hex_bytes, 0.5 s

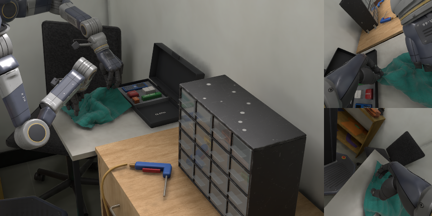R -340 965 1771, 0 100 0, -49 0 87, 40, tips 15 20 124, 23 75 126, 6 74 125, -10 40 66, -22 39 60. L -206 909 1863, 0 100 0, -71 0 70, 0, tips 12 -45 124, 23 -46 124, 6 -59 124, -10 -42 60, -22 -40 55. Base. Camera 996, 0 48 88, 100 0 0

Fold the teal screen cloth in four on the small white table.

7668439C28008047319608008008008008008008008008008008008008008008007FF802800800800800FFF800800800800800800800800800800800800800800800800800800
